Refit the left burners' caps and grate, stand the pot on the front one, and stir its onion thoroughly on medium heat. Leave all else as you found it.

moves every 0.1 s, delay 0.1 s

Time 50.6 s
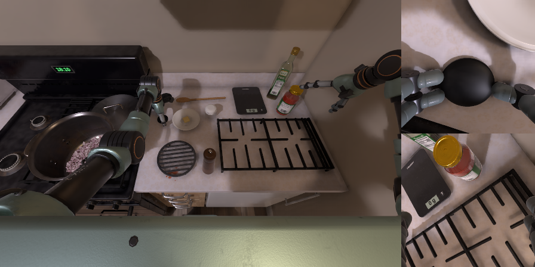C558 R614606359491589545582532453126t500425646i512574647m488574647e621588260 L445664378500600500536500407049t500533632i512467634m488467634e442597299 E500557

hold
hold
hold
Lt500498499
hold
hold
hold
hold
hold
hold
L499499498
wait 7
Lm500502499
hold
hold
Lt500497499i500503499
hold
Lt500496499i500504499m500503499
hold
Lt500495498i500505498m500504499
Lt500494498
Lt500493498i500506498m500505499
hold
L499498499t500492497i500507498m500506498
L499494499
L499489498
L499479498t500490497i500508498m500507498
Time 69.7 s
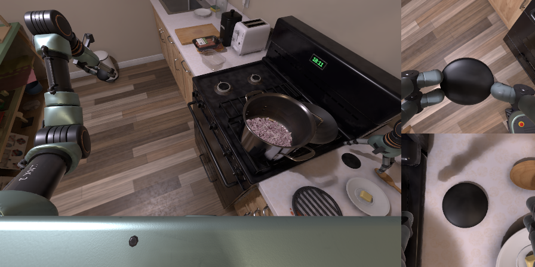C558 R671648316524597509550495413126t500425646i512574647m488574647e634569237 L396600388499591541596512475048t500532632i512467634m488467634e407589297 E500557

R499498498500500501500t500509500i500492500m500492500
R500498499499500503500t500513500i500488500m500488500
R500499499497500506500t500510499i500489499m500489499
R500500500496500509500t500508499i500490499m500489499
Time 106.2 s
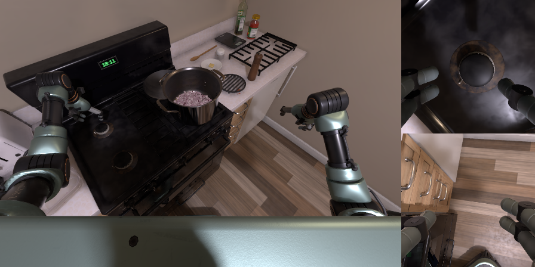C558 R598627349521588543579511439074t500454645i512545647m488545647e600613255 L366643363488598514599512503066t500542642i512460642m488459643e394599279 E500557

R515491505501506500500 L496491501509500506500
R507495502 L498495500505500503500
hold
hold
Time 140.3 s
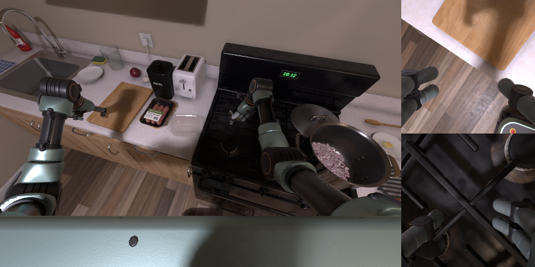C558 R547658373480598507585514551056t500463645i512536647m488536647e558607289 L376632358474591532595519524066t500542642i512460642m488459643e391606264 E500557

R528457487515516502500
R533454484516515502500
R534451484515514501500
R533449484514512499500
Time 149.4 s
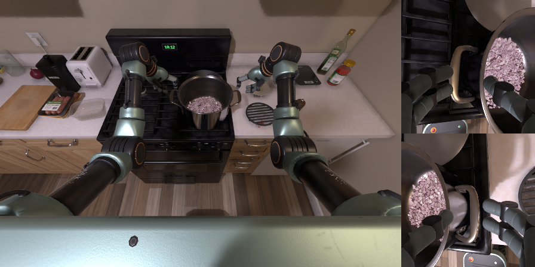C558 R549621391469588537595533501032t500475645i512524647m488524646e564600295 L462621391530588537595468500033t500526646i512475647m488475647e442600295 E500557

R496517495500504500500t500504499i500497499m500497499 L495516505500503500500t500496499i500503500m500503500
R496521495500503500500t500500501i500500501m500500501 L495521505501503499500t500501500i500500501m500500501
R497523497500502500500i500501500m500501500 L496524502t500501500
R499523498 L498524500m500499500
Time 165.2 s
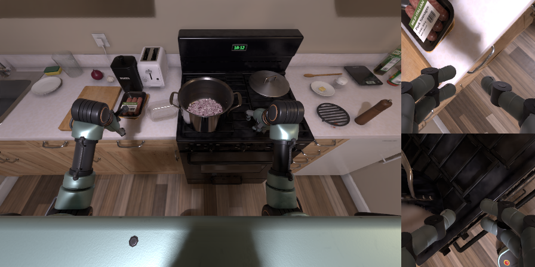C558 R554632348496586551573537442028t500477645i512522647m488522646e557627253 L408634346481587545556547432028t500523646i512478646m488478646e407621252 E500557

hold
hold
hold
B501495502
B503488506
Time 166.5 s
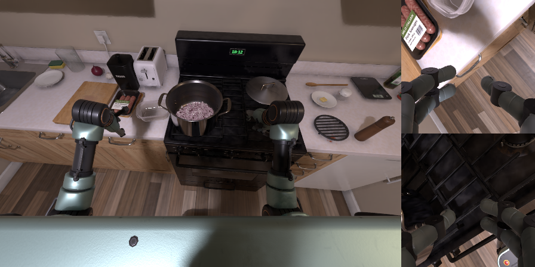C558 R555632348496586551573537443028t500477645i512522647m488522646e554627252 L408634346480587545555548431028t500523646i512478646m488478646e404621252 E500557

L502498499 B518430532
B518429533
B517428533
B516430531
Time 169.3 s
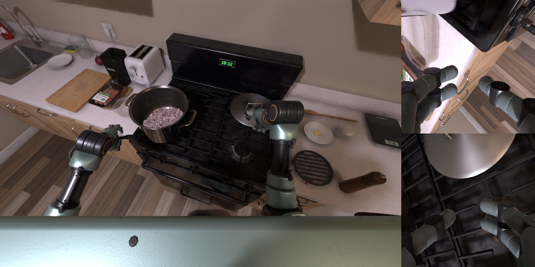C558 R554632348496586551573537443028t500477645i512522647m488522646e557627253 L406648337481576562494562422024t500521645i512480647m488480647e398617225 E500557

L507520486505526514500
L507520486505526514500
L507521487506526514500
L507521487508526515500
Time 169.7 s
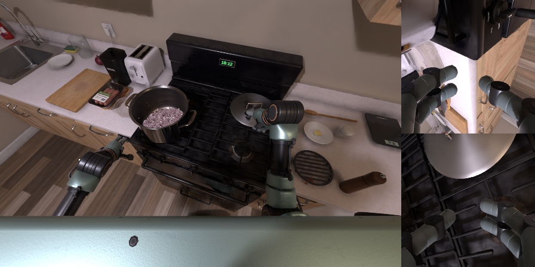C558 R554632348496586551573537443028t500477645i512522647m488522646e557627253 L408656333490570571459562433024t500521645i512480647m488480647e395613216 E500557

L507522487509525516500
L505523487511524517500
L502524487512522517500
L498526487514520518500
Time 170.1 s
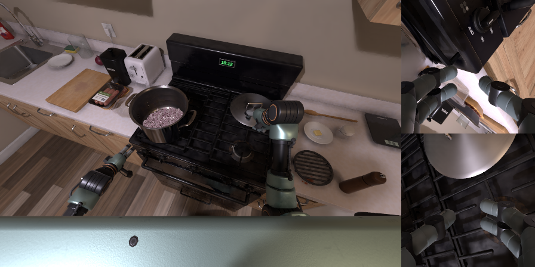C558 R554632349496586551573537443028t500477645i512522647m488522646e557627253 L410665328501559581427556461024t500521645i512480647m488480647e395610206 E500557

L496525489515517518500
L496519492512511514500
L498511495508506508500
L500508497505504505500
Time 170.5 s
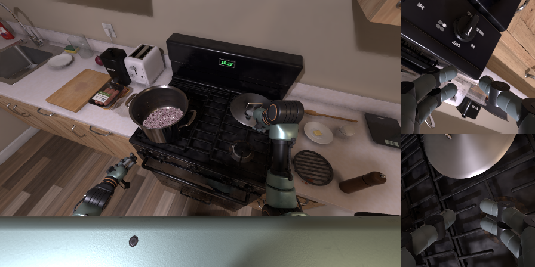C558 R554632349496586551573537443028t500477645i512522647m488522646e557627254 L409674325507544589410542486024t500521645i512480647m488480647e400611202 E500557

L499507497505502505500
L497507497505501506500
L497506497505501506500
L498506496505501506500
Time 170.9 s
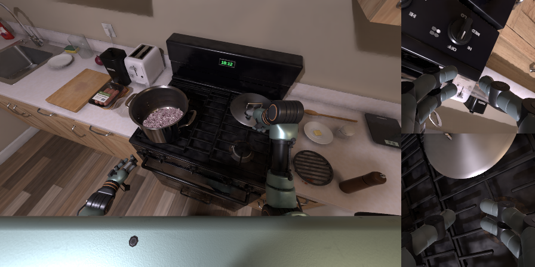C558 R554632349496586551573537443028t500477645i512522647m488522646e557627253 L408677324507538592407536492024t500521645i512480647m488480647e402613202 E500557

L499507497505502505500
L499516495509501510500
L500527494515500517500
L508533493517497520500
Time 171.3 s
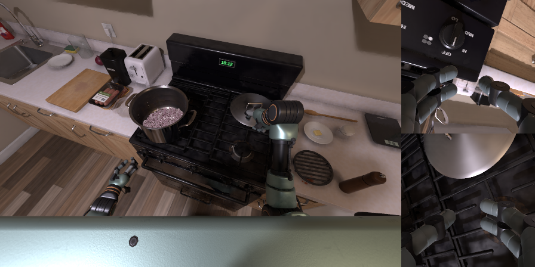C558 R554632349496586551573537443028t500477645i512522647m488522646e557627254 L407683323505529595403525497024t500521645i512480647m488480647e407615204 E500557

L518533496516495520500
L523525498513494516500
L520515500508495511500
L513508500504496506500
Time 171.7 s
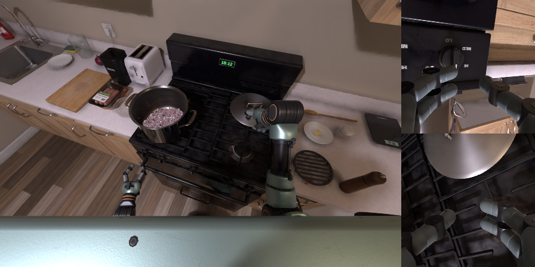C558 R554632349496586551573537442028t500477645i512522647m488522646e557627253 L414694322494508599400501494024t500521645i512480647m488480647e423625215 E500557

L505502499
hold
hold
L500499500
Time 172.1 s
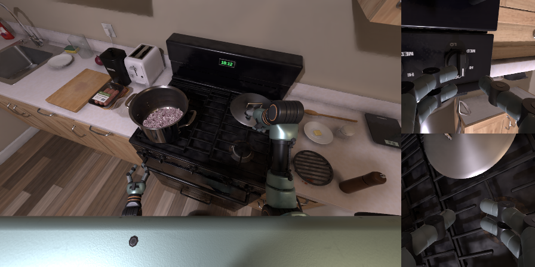C558 R554632349496586551573537443028t500477645i512522647m488522646e557627253 L416695322491506599400498491024t500521645i512480647m488480647e427626219 E500557

L500500506
L500500513
L500500520500501499500
L500500524
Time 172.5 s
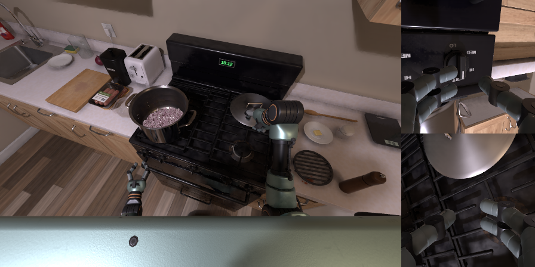C558 R554632349496586551573537443028t500477645i512522647m488522646e557627253 L416696327492506599400499492024t500521645i512480647m488480647e427627223 E500557

L500500524
L501500520
L501500515
L501500511
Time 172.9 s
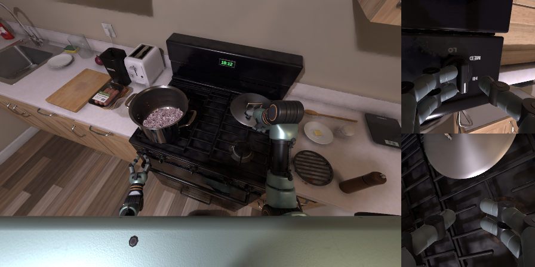C558 R554632348496586551573537443028t500477645i512522647m488522646e557627253 L416696335492506599400499492024t500521645i512480647m488480647e428628229 E500557

L501499506
hold
hold
Lm500497501
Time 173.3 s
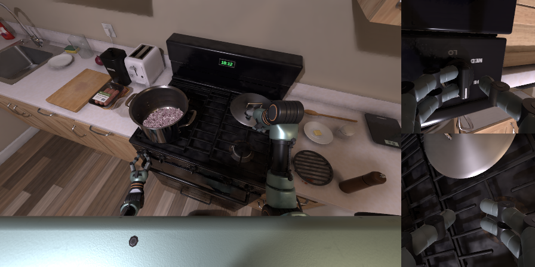C558 R554632349496586551573537443028t500477645i512522647m488522646e557627254 L416696337492507599400499492023t500521645i512480646m488482646e428628232 E500557

Lt500496500i500504500m500502501
Lt500495500m500503501
Lt500495500i500505500m500500501
Lt500495500i500505500m500497501
Lt500495500i500501500
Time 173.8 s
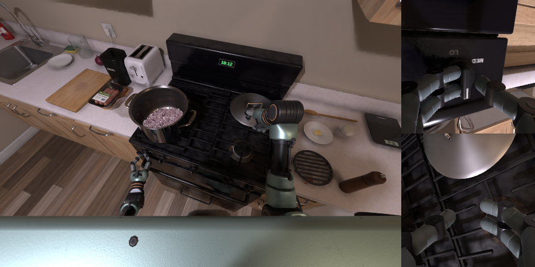C558 R554632349496586551573537443028t500477645i512522647m488522646e557627254 L416696337492507599400499492015t500516645i512484647m488485646e428628232 E500557

Lt500495500i500499500
Lt500495500
Lt500499500i500501500m500498501
Lt500493497i500508498m500505499
Lt500486493i500514495m500511497
Lt500480489i500518493m500516494
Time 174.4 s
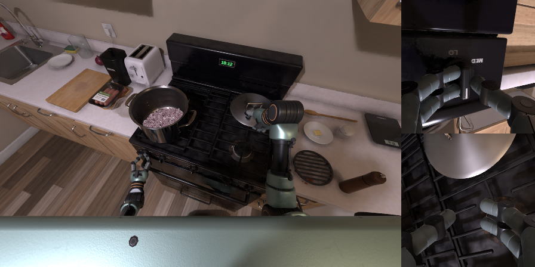C558 R554632349496586551573537443028t500477645i512522647m488522646e557627254 L416696337492507599400499492010t500511646i512484647m488484646e428628232 E500557

Lm500514494
Lm500514494
Lm500514495
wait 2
L499498500500499497500
L499498500498499493500
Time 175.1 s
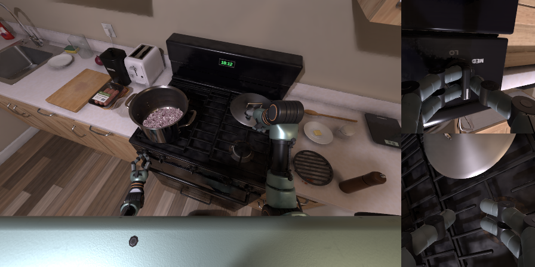C558 R554632349496586551573537443028t500477645i512522647m488522646e557627253 L416696337492507599400500492007t500510645i512486646m488486645e428628232 E500557

L499498501496499486500
L499497501493499480500
L499497501491499473500
L498497501489499470500
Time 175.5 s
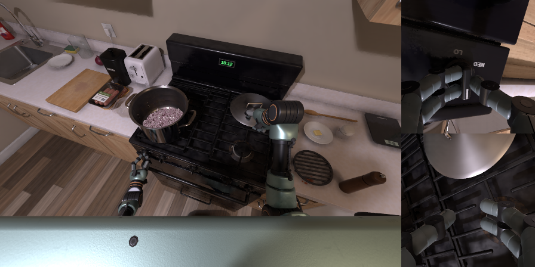C558 R554632349496586551573537443028t500477645i512522647m488522646e557627254 L416696337494516599403520491007t500510645i512486646m488486645e427628228 E500557

L498497501490499471500
L498497501491499473500
L498498501492499476500
L498498501492500478500
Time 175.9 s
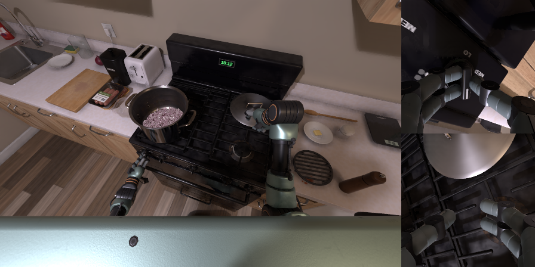C558 R554632349496586551573537443028t500477645i512522647m488522646e557627254 L416696337503530595418555485007t500510645i512486646m488485645e422626222 E500557

L498498501493500479500
L498498501493500480500
L498498501493499479500
L497498501492499479500
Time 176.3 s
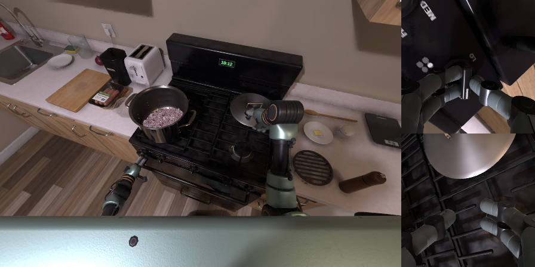C558 R554632349496586551573537443028t500477645i512522647m488522646e557627254 L416696337515538591440577478007t500510645i512486646m488485645e416625222 E500557

L497498501492500478500
L497498501491500474500
L497498501489500470500
L497499502488500468500
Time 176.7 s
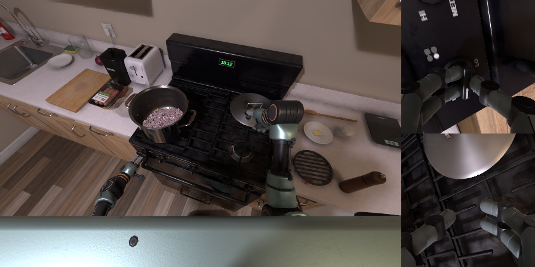C558 R554632349496586551573537443028t500477645i512522647m488522646e557627254 L416696337527541587465588469007t500510645i512486646m488486645e412624223 E500557

L497499502488500467500
L496499501488500467500
L497499501488500467500
L497500501489500471500
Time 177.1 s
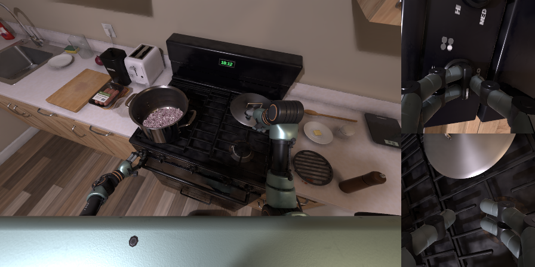C558 R554632349496586551573537443028t500477645i512522647m488522646e557627254 L416696337549537579511587452007t500510645i512487646m488486645e406622233 E500557

L497500501490500475500
L497499501493500481500
L498499501495500488500
L498499501497500494500
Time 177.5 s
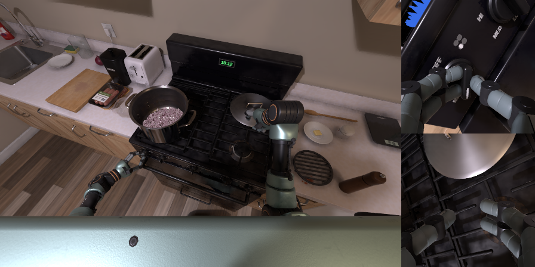C558 R554632349496586551573537443028t500477645i512522647m488522646e557627253 L416696337558530576533576444007t500511645i512487646m488486645e406622241 E500557

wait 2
L498499500t500483492i500511496m500511496
Lt500493498i500504499m500504499
L497499499t500501500i500499500m500499500
L497499498t500502500i500498500m500498500
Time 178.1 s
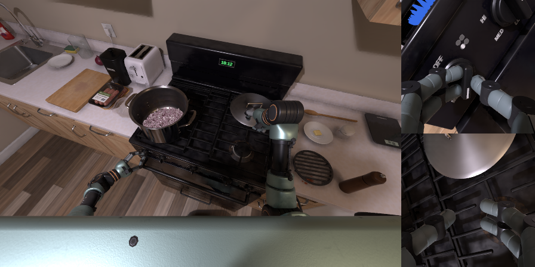C558 R554632349496586551573537443028t500477645i512522647m488522646e557627253 L416696337559530575535574443008t500512646i512487646m488486646e406622243 E500557

L495499494t500502499i500497500m500497500
L494497489t500503499i500496500m500496500
L490495480t500508499i500496500m500495500
L486493474t500507500i500497500m500498501
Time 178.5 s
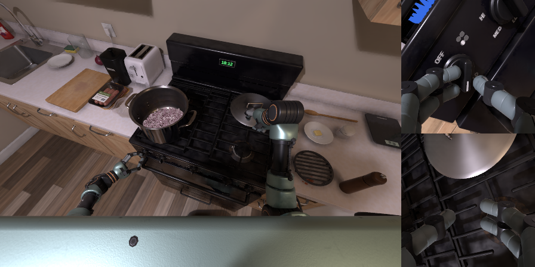C558 R554632348496586551573537443028t500477645i512522647m488522646e557627253 L413695333559530575535574443018t500517645i512482646m488482646e404621238 E500557

L488494476i500498500m500499501
L492495484
L497497492i500499500
hold
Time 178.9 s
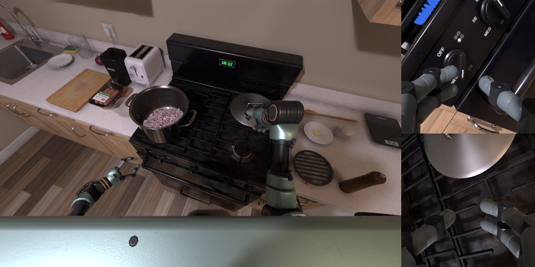C558 R555632349496586551573537443028t500477645i512522647m488522646e557627254 L409693326559530575535574443024t500521645i512481646m488481646e400619232 E500557

hold
Lm500499500
hold
L505498498502499503500
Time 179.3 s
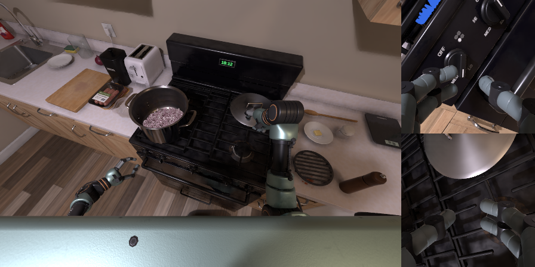C558 R554632348496586551573537443028t500477645i512522647m488522646e557627253 L409693326559530575535574443024t500521645i512480646m488480646e400619232 E500557

L512496496504498506500
L524491493508497512500
L532488491510496516500
L537486490512495518500
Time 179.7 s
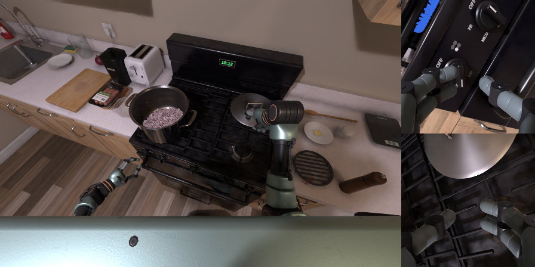C558 R555632348496586551573537443028t500477645i512522647m488522646e557627253 L417691324551531580525584451024t500521645i512480646m488480647e403619220 E500557

L536487491512495518500
L527490493509496514500
L518493496506497509500
L508496498503499504500
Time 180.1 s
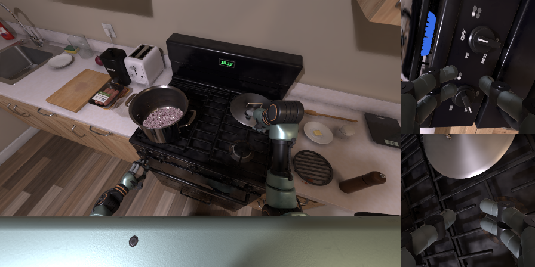C558 R554632349496586551573537443028t500477645i512522647m488522646e557627254 L427687322540530587511592463024t500521645i512480646m488480647e409619211 E500557

hold
L500499499
L500499499500500500500
hold
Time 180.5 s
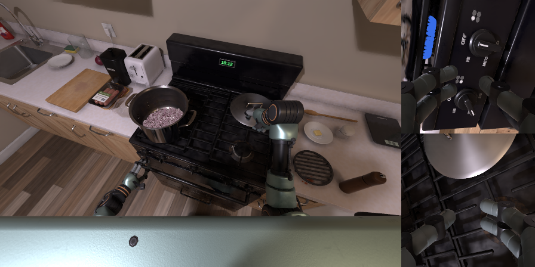C558 R554632349496586551573537443028t500477645i512522647m488522646e557627253 L429687322539529587509593465024t500521645i512480646m488480647e412620209 E500557

hold
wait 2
R502496503500497498500 L495495501500499501500
R505491509500494495500 L490488503
R509484519500489491500 L480475508501497502500
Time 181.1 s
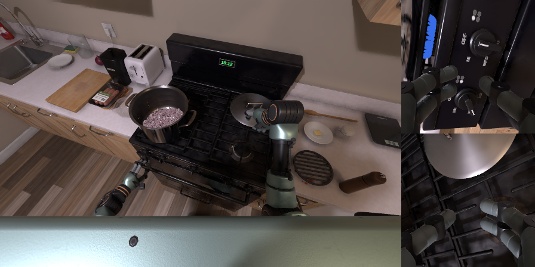C558 R555631350496586551575536445028t500477645i512522647m488522646e558626256 L427685322538530587508593465024t500521645i512480646m488480647e410619208 E500557

R513479527500484488500 L473464513501495503500
R517472534500480485500 L472453517501494503500
R520468538500478483500 L475444520500493501500
R522465539500478483500 L482440521500492498500
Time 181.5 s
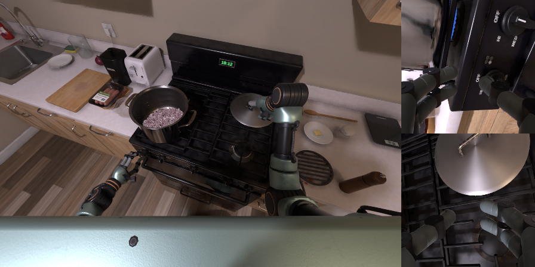C558 R561622362500587550591520464028t500477645i512522647m488522646e563619273 L417670328532530590508594466024t500521645i512480646m488480647e395610207 E500557

R524463539499478483500 L489437522500490496500
R525462538499478483500 L496436521498487492500
R526461537498478484500 L500435521497484488500
R524464533498480486500 L501441517495480484500
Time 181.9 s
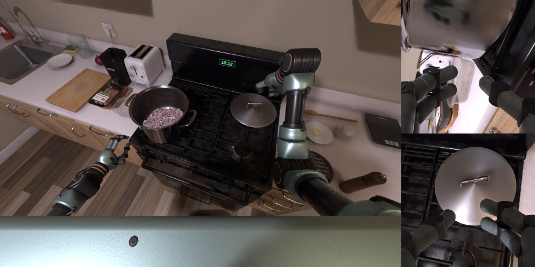C558 R571607378505587549600496495028t500477645i512522647m488522646e569605291 L412644337520531593521591465024t500521645i512480646m488480647e380598211 E500557

R521470527499483489500 L499449513494477482500
R515478518500488492500 L496459508492476481500
R510485510500492495500 L492469505492476481500
R505492503 L489477502492476480500
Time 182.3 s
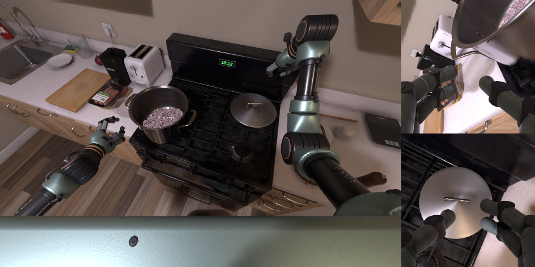C558 R577597388507587548597484515028t500477645i512522647m488522646e571596298 L411627342502537593549581467024t500521645i512480646m488480647e375595216 E500557

L489484501491476480500
L491489500491477480500
L494492500491478479500
L498495501490479478500
